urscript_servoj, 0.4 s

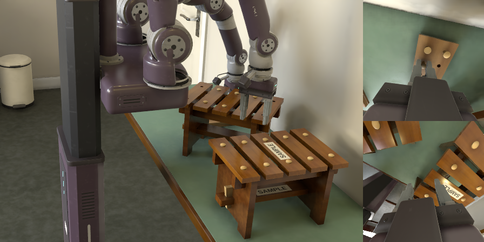R joints 7 -8 59 107 1 22 -54, 320 -219 253, 0 1 -100, 72 -70 0, 56. L joints 13 69 26 58 1 27 -14, 511 294 41, 1 0 -100, 0 -100 0, 14. Torso joints 839. Base. Camera -352 -1385 842, 33 85 -42, 94 -34 5
servoj([0.1223, -0.1398, 1.0258, 1.8598, 0.0181, 0.3904, -0.9363]) # right
rq_move(102) # right
servoj([0.2329, 1.2087, 0.4490, 1.0061, 0.0125, 0.4661, -0.2465]) # left
rq_move(216) # left
set_torso([0.839])
set_base([0.000, 0.000, 0.0000])

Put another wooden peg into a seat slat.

servoj([0.2341, 1.1483, 0.4600, 1.0488, 0.0124, 0.4733, -0.2480]) # left
rq_move(255) # left
set_base([0.000, 0.000, -0.0002])
